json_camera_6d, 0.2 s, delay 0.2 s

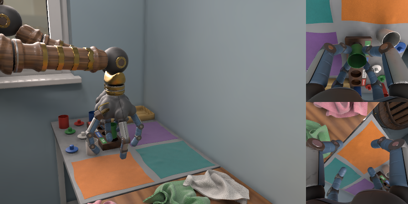R -124 144 881, -3 95 30, -46 -28 84, 110, tips 0 -65 179, 65 0 178, 0 65 178, -64 0 179. L -190 115 1201, -4 95 30, -31 27 -91, 47, tips 0 33 178, 33 0 177, 0 -33 178, -33 0 178. Base. Camera 1341, 3 -95 -30
{"right": {"position": [-0.124, 0.144, 0.881], "rotation": [-0.888, 0.110, -0.446, -0.459, -0.279, 0.844], "gripper": 0.110, "thumb": [0.000, -0.065, 0.179], "index": [0.065, 0.000, 0.178], "middle": [0.000, 0.065, 0.178], "ring": [-0.064, 0.000, 0.179]}, "left": {"position": [-0.190, 0.115, 1.201], "rotation": [0.951, 0.129, -0.280, -0.305, 0.269, -0.913], "gripper": 0.047, "thumb": [0.000, 0.033, 0.178], "index": [0.033, 0.000, 0.177], "middle": [0.000, -0.033, 0.178], "ring": [-0.033, 0.000, 0.178]}, "base": [0.000, 0.000, 0.000]}

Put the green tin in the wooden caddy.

{"right": {"position": [-0.124, 0.144, 0.881], "rotation": [-0.888, 0.110, -0.446, -0.459, -0.279, 0.844], "gripper": 0.110, "thumb": [0.000, -0.064, 0.179], "index": [0.065, 0.000, 0.178], "middle": [0.000, 0.065, 0.178], "ring": [-0.064, 0.000, 0.178]}, "left": {"position": [-0.185, 0.119, 1.203], "rotation": [0.952, 0.125, -0.281, -0.305, 0.271, -0.913], "gripper": 0.032, "thumb": [0.000, 0.027, 0.175], "index": [0.025, 0.000, 0.174], "middle": [0.000, -0.024, 0.173], "ring": [-0.024, -0.001, 0.175]}, "base": [0.000, 0.000, 0.000]}
